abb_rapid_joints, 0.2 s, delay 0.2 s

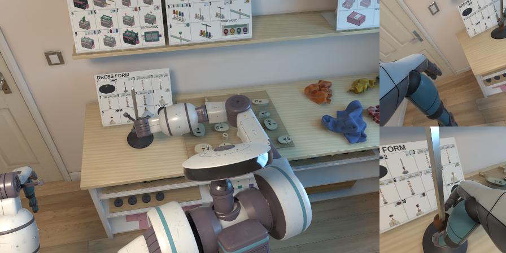R joints 115 15 -100 89 37 -85 148, 879 97 913, 46 33 -82, 59 -81 1, 42, tips 21 15 153, 22 100 155, 9 55 88. L joints 27 60 46 120 72 -103 7, 503 597 1106, 0 0 -100, -100 0 0, 119, tips 22 14 152, 30 -130 154, 6 -130 154. Torso joints 410. Base. Camera -305 301 2150, 63 -27 -73, -38 -92 1
T_ROB_R: MoveAbsJ [115.2,14.9,-100.0,89.2,36.5,-84.6,148.5], vmax, fine, tool0;
T_ROB_R: g_MoveTo 41.5;
T_ROB_R: Set_thumb [21.3,15.4,153.0];
T_ROB_R: Set_index [21.5,99.8,154.7];
T_ROB_R: Set_middle [8.6,54.9,88.1];
T_ROB_L: MoveAbsJ [27.2,60.3,45.9,119.8,71.5,-103.0,7.3], vmax, fine, tool0;
T_ROB_L: g_MoveTo 119.0;
T_ROB_L: Set_thumb [21.5,13.7,151.9];
T_ROB_L: Set_index [29.9,-129.7,153.6];
T_ROB_L: Set_middle [5.8,-130.2,154.5];
Set_torso [409.9];
Set_base [0.0,0.0,0.0];

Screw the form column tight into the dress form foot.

T_ROB_R: MoveAbsJ [116.8,23.0,-102.0,92.9,36.4,-61.3,131.3], vmax, fine, tool0;
T_ROB_R: g_MoveTo 41.9;
T_ROB_R: Set_thumb [21.7,15.2,153.0];
T_ROB_R: Set_index [21.5,100.0,154.7];
T_ROB_R: Set_middle [8.6,54.6,92.5];
T_ROB_L: MoveAbsJ [27.2,60.3,45.8,119.8,71.5,-103.0,7.4], vmax, fine, tool0;
Set_base [-0.1,0.0,0.0];
